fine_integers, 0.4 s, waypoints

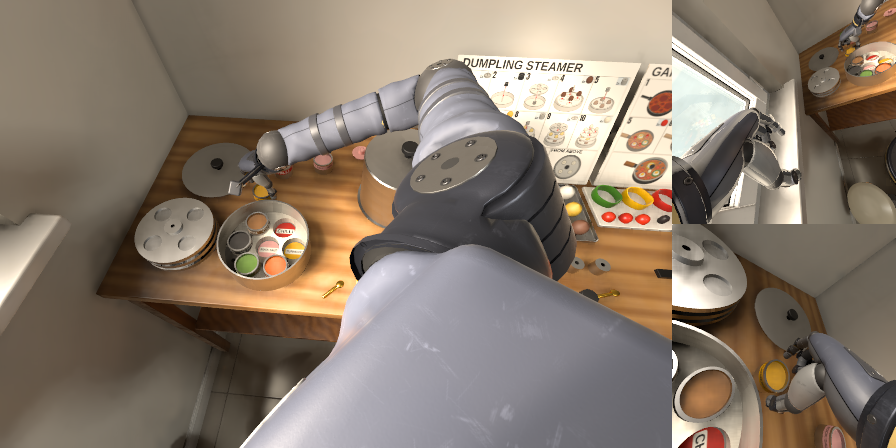R 527 -361 914, -1 -10 -100, 99 -10 0, 44, tips 15 6 124, 15 87 126, 7 43 74, -10 40 66, -21 39 60. L 420 261 1255, 0 0 -100, -77 63 0, 40, tips 15 -9 124, 15 -84 126, 6 -44 74, -10 -40 66, -21 -39 59. Base. Head -56 58. Camera 89 -57 1529, 30 -44 -85, -83 -56 0
52656,-36129,91429,22806,20611,-1098,4410,1508,606,12444,1470,8721,12551,663,4312,7399,-976,3992,6592,-2126,3854,5952,42046,26071,125516,-13422,28395,53,3958,1530,-935,12428,1541,-8435,12552,617,-4350,7420,-982,-4018,6580,-2129,-3937,5930,0,0,0,-9757,10126

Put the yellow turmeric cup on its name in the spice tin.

52656,-36129,90029,22794,20605,-1089,2750,1508,1706,12444,1470,7621,12551,664,4313,7410,-984,4006,6430,-2101,3857,5957,42092,26043,125544,-13494,28348,73,4034,1529,-947,12430,1540,-8378,12553,618,-4351,7430,-986,-4012,6538,-2106,-3937,5931,-15,0,-4,-9749,10123
